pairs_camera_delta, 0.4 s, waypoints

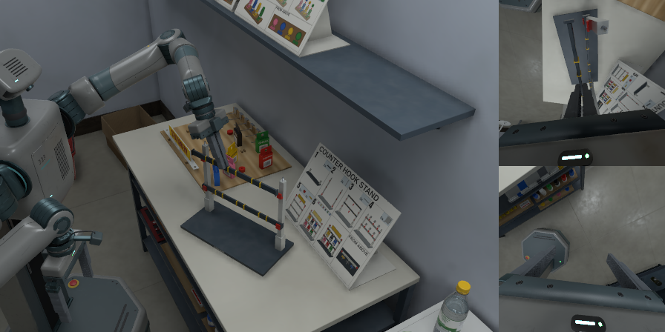R -427 319 1222, 0 80 60, -12 59 -79, 128. L -84 -6 1572, 29 88 37, 61 -47 64, 5. Base. Camera 1999, 0 -80 -60

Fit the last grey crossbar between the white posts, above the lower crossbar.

R: position x=+0 y=-1 z=+1 rotation rx=-0.1 ry=+0.0 rz=-0.1 | L: position x=+17 y=+1 z=+16 rotation rx=-0.2 ry=+0.0 rz=-0.6 grip=-5 | base forward=+0 left=+0 turn_left=+0.0
